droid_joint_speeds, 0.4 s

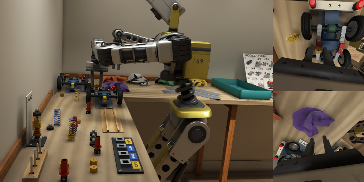R joints 119 103 -107 114 -91 102 -43, 290 -480 151, 0 0 -100, -81 59 0, 29. L joints 80 -16 -82 67 -103 96 166, 387 -160 94, 0 1 -100, -100 9 0, 30. Torso joints 372. Base. Camera 291 1311 384, -8 -98 -21, -100 6 7

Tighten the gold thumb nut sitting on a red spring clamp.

[0.00, 0.00, 0.00, 0.00, 0.00, 0.00, 0.00, 0.74, 0.04, 0.01, -0.05, 0.01, 0.05, -0.04, -0.78, 1.00, 0.000, 0.000, 0.000, 0.000]
